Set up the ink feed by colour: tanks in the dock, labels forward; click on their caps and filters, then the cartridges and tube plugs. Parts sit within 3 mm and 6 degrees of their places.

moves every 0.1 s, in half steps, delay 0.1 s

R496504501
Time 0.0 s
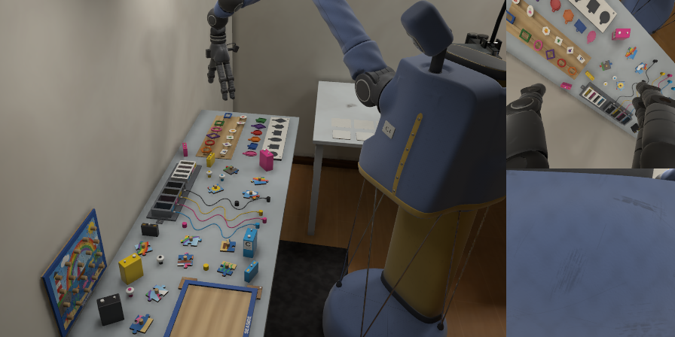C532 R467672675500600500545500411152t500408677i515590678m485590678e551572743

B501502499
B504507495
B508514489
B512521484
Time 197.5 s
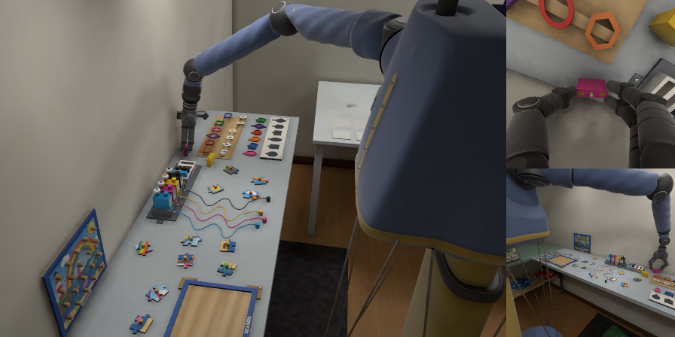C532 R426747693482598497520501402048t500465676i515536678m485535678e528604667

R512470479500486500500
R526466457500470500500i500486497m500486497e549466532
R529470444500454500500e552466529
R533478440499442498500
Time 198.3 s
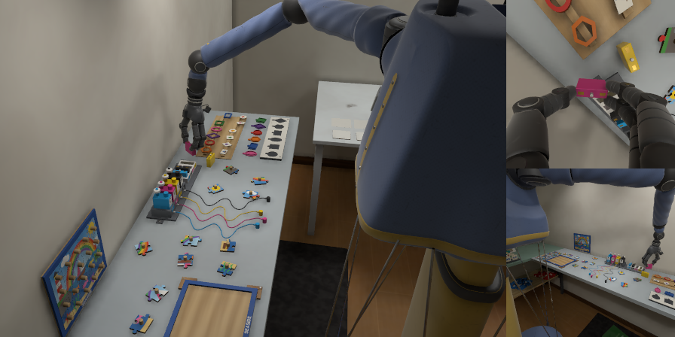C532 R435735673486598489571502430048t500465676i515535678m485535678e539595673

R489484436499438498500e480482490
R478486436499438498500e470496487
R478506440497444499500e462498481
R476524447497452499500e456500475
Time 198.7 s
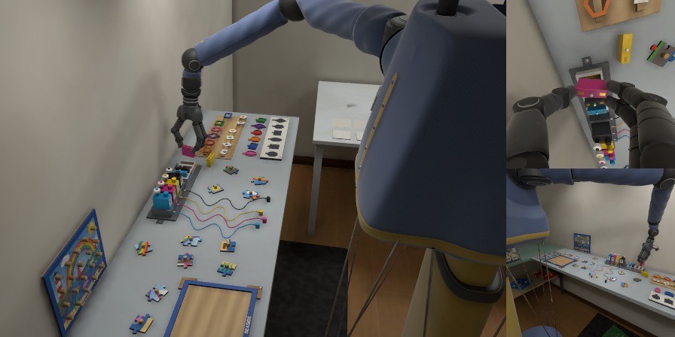C532 R434731661491598485593502463048t500465676i515535678m485535678e534593671

R483532468499472498500
R494532487499490498500
R500522500
hold
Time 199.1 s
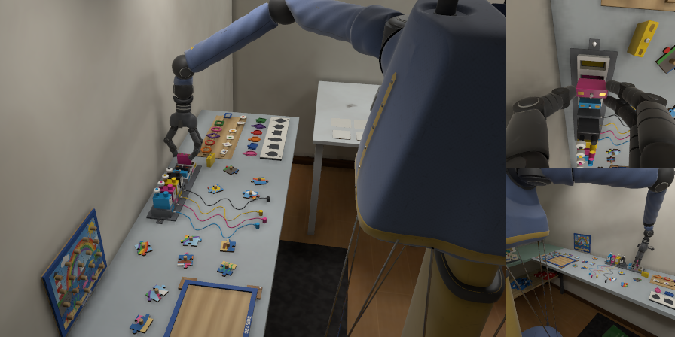C532 R431737653496598483599501485048t500465676i515535678m485535678e526595666

hold
hold
hold
hold
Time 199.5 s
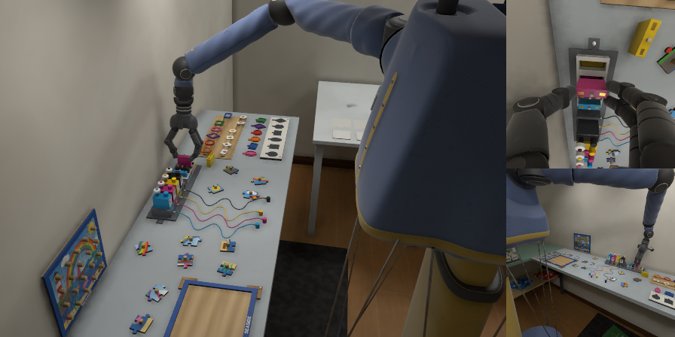C532 R431737653496598482599501485048t500465676i515535678m485535678e526595666

R497506503
R497510503501500497500
R497512503
R496514501
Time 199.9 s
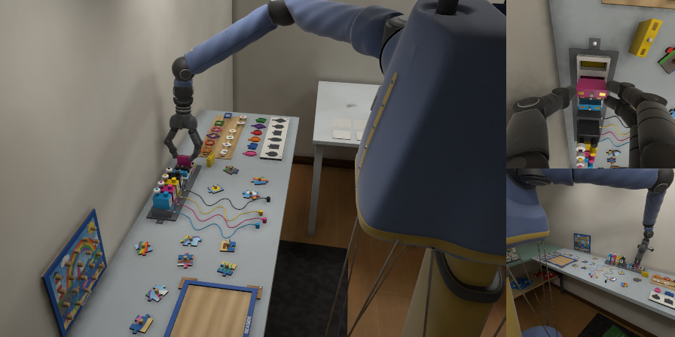C532 R431738653497598483599501485048t500465676i515535678m485535678e524596665

R499516503
R499518503
R499518504
R499516503
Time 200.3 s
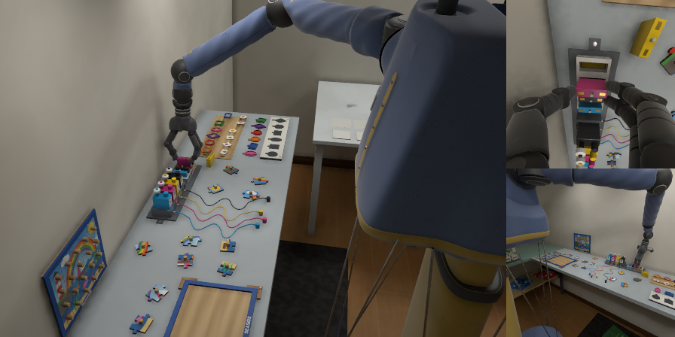C532 R431740653497599483599500485048t500465676i515535678m485535678e524597664

R499516503
R499514503
hold
hold
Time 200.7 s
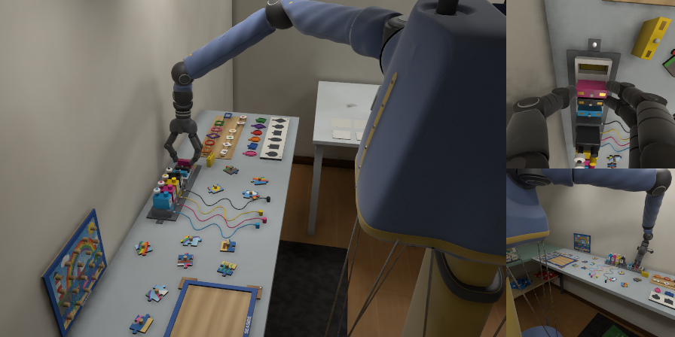C532 R431742653497599483599500485048t500465676i515535678m485535678e523598664

R497516503t500521494i500483496m500483496
R499526503t500526491i500479494m500479494
R501536502t500526491i500478494m500478494
R503542503t500527491
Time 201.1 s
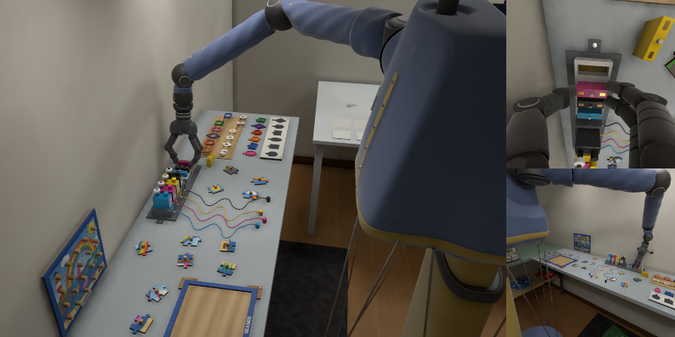C532 R431744653497598483599500485047t500466676i515535678m485535677e523600664

R505548503
R508548504
R508546504
R508544504
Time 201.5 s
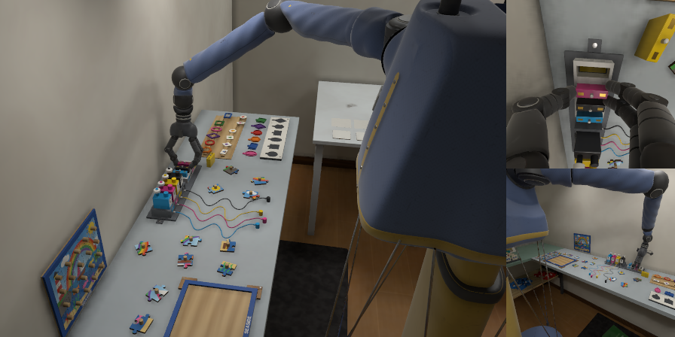C532 R431746653497599483599500485047t500465675i515535676m485534677e522601663

R506534504
R501522504
R501512502
R499504503
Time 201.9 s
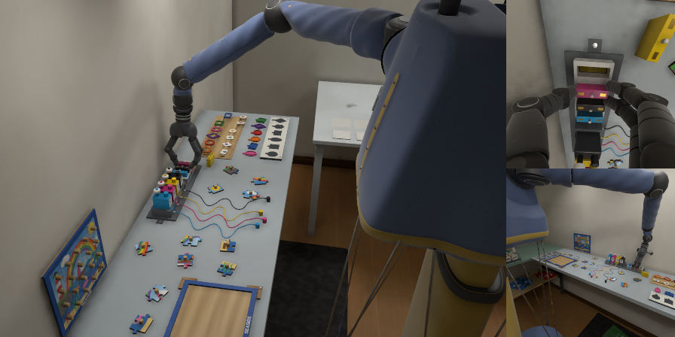C532 R431746653497599483599500485047t500466675i515535677m485535677e522601663

R499502503
hold
hold
Rt500514497i500489498m500489498
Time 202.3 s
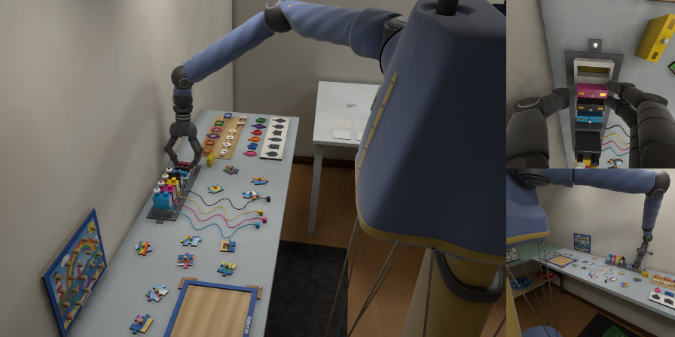C532 R431746653497599483599500485047t500466676i515535677m485535678e523601663

Rt500501500i500500501m500500501
Rt500499500i500502500m500501500
Rt500498500i500503500m500502500
Rt500497499i500503499m500503499
Rt500493500i500506500m500506500
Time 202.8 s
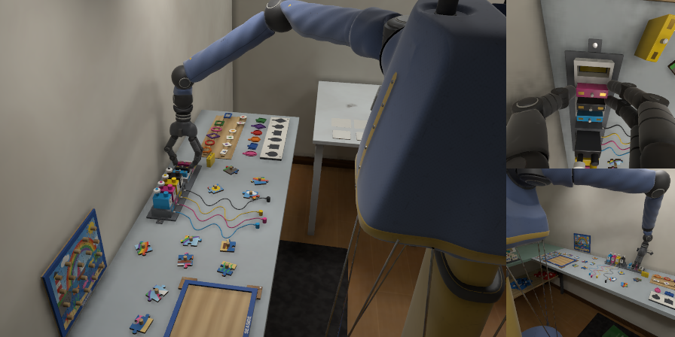C532 R431745653497599483599500485053t500463676i515539678m485538678e523601664

Rt500493500i500506500m500507500
Rt500495501i500503501m500504500
hold
hold
R499498503
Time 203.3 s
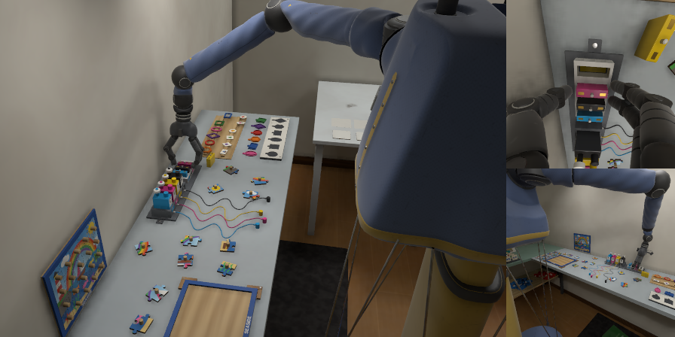C532 R431745653497599483599500485065t500456676i515543678m485543678e523601664

R499484503
R506470506502508499500
R520464516502522499500e542468530
R530468526504538499500
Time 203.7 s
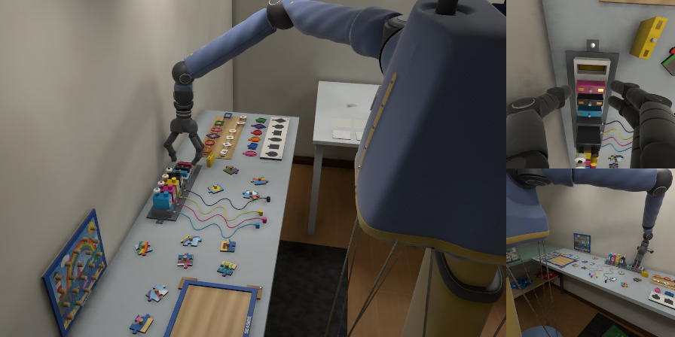C532 R433739654496599485598501478065t500456677i515543678m485543678e527597667

R532478527503552497500
R529488524503558497500
R527494523505560496500
R524496521504560494500
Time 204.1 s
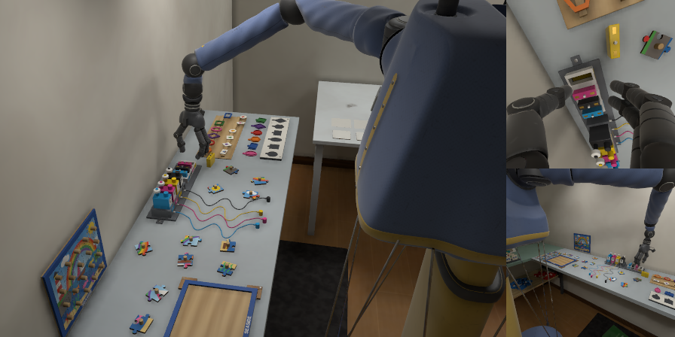C532 R439735659493599490581500441065t500456677i515543678m485543678e538596672

R524496521503560495500
R526498521503560495500e533496516
R526498521503560495500e528492514
R524498519502560493500
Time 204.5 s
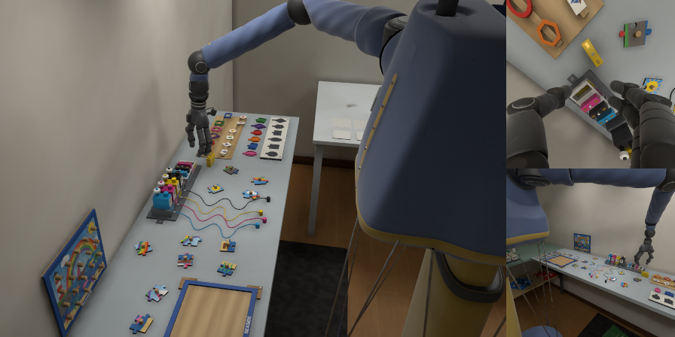C532 R445733663493600495548499412065t500456677i515543678m485543678e544596675

R527500523502560493500
R527502523500560494500
R527506523500560494500
R527512525500560494500
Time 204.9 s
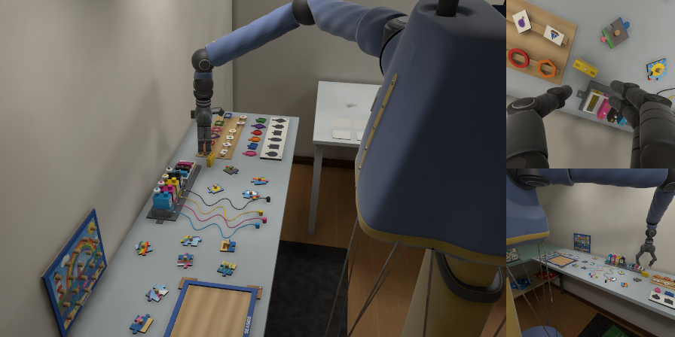C532 R451733667496600498506498400065t500456677i515543678m485543678e548598677

R527522525498558494500
R522528520498544494500
R513534513499524496500e509502501
R502528506
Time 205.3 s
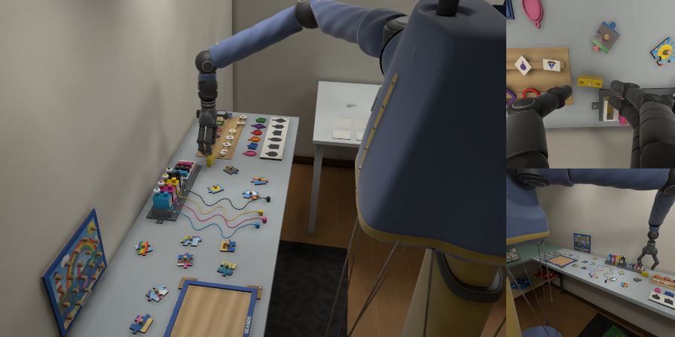C532 R456737671499600498474498404065t500456677i515543678m485543678e550601677

R499516504500502500500
hold
hold
hold
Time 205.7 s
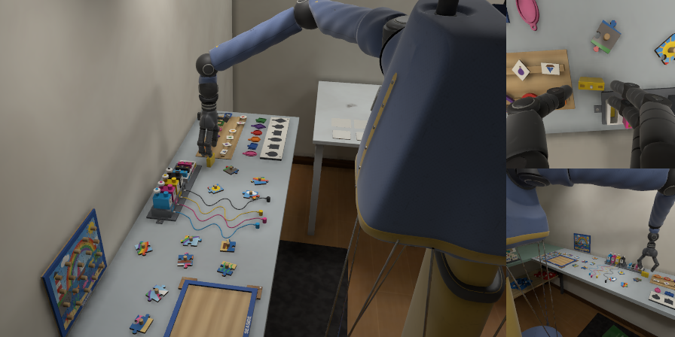C532 R456739671499600498473498404065t500456677i515543678m485543678e549601677

R496514501
R496526501
R499536503
R499540504
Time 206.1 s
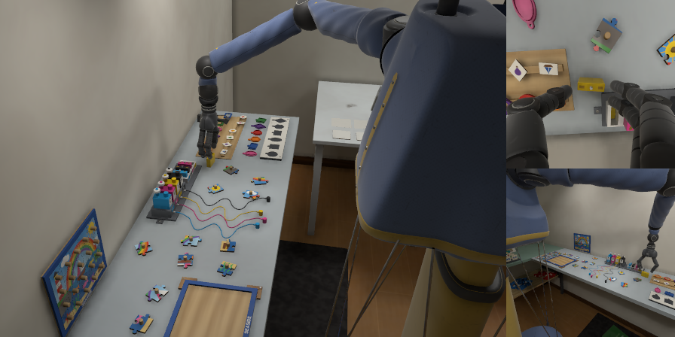C532 R456743671499600498473498404065t500456677i515543678m485543678e548603676

R499534503
R499524503
R499514503
hold
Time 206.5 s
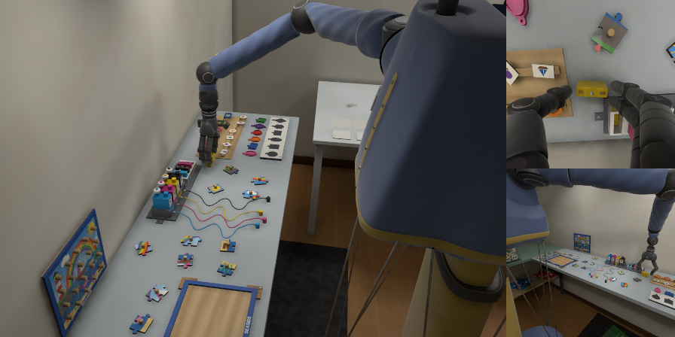C532 R456747671499600498473498404065t500456677i515543678m485543678e547605676

hold
Rt500504500i500496500m500496500
Rt500505500i500495500m500495500
Rt500505500i500495500
Rt500505500i500494500m500495500
Rt500505500i500494500m500495500
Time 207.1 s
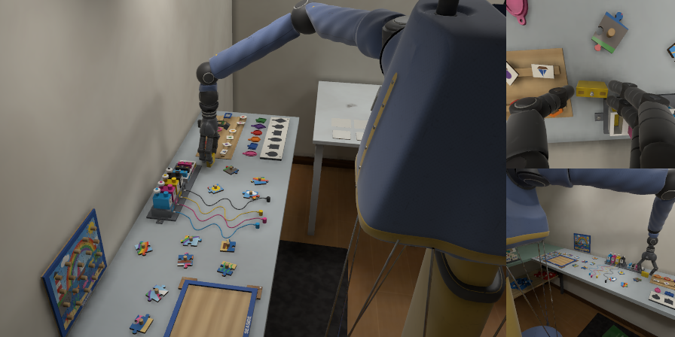C532 R456747671499600498473498404056t500461677i515539678m485539678e547605676

Rt500505500i500494500m500495500
Rt500500499i500499500m500495500
Rt500504499i500497499m500498500
Rt500511498i500491498m500494499
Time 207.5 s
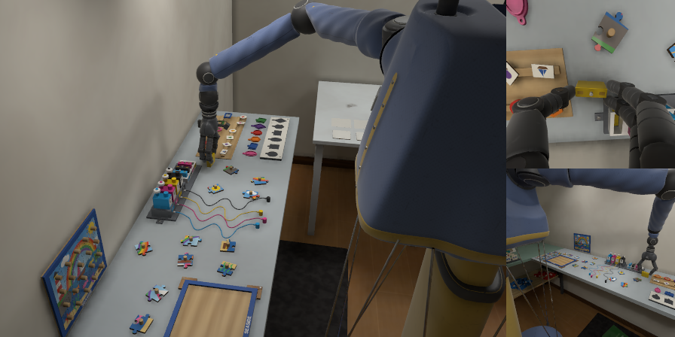C532 R456747671499600498473498404051t500462677i515536679m485535678e547605676

Rt500518495i500487496m500489497
Rt500519495i500485496m500487497
R498494501t500519495i500484496m500486497
R498480501500502500500
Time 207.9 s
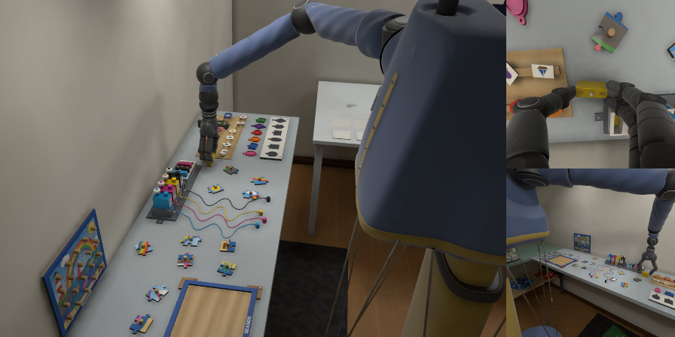C532 R456747671499600498473498404048t500465676i515535678m485535678e547605676

R491464499500514500500
R486458496500530500500
R478460493500546500500
R471468491499558498500e497486499
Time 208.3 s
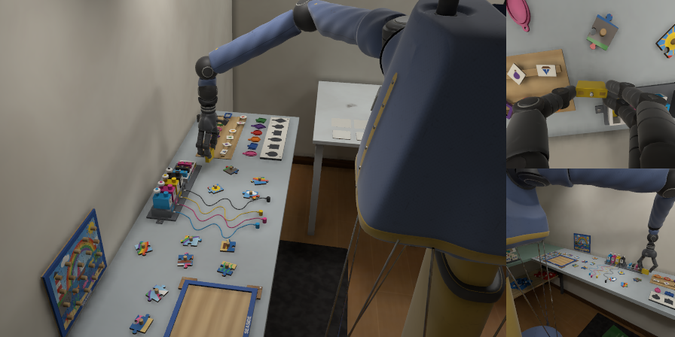C532 R455740671499600498463498407048t500465676i515535678m485534678e549603677

R466476488499562498500
R464482487500562500500
R466488486500560500500
R466490486500560500500
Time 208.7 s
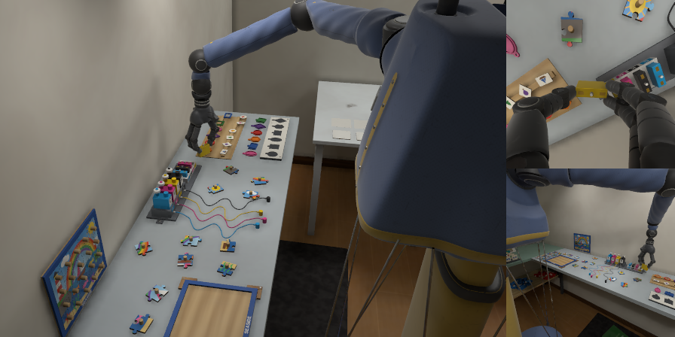C532 R449734668498600499427498432048t500465676i515535678m485534678e546603676

R466494486500560500500
R464498487500562500500e482502491
R461500484498562501500e475502489
R458504483498560501500
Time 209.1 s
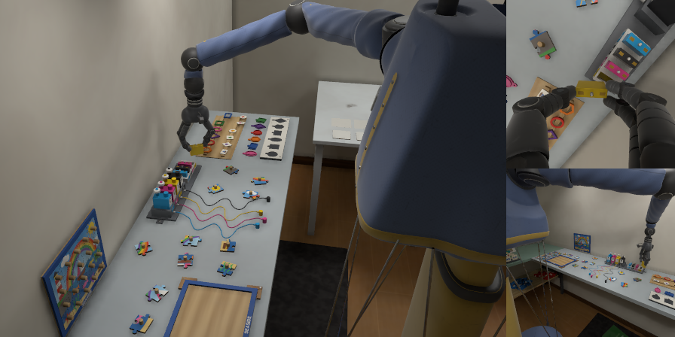C532 R442731665498600499405498470048t500465676i515535678m485534678e541605673

R461516486500556500500
R466528486500548500500
R478532493500528500500
R490530497500510500500
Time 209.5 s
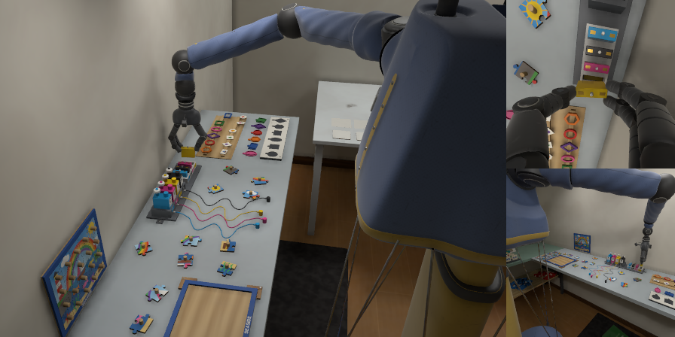C532 R433734660498600499401498513048t500465676i515535678m485534678e532610668

R497518503
R499510503
hold
hold
